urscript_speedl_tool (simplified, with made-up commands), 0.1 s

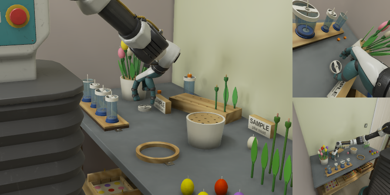R -1 479 1586, 1 100 0, -76 1 65, 64, tips 15 7 125, 23 87 125, 6 87 125, -10 41 65, -21 39 59. Base. Camera 523, 0 29 96, 100 -1 0

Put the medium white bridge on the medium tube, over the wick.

speedl(in_tool([-0.002, -0.006, 0.081, 0.00, 0.00, 0.00]), a=5)
rq_move(85)
set_thumb([0.000, 0.000, 0.000])
set_index([0.000, 0.000, 0.000])
set_middle([0.000, 0.000, 0.000])
set_ring([0.000, 0.000, 0.000])
set_little([0.000, 0.000, 0.000])
set_base([0.000, 0.000, 0.00])
